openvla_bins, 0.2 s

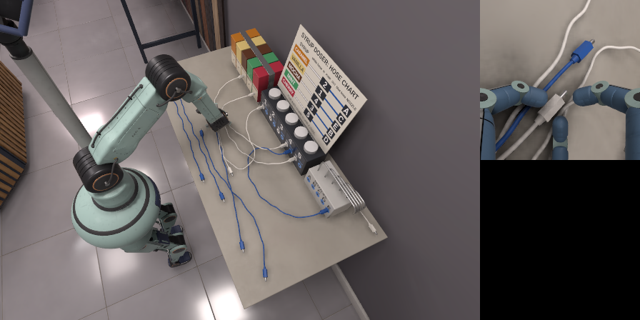R -111 -210 1354, -8 -20 98, 80 -60 -6, 31, tips 0 -23 132, 21 12 133, -20 12 132. Base. Camera 1086, -1 -49 -87

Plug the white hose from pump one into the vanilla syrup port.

127 119 133 128 128 128 59 128 128 128 128 128 128 128 128 128 128 128 128
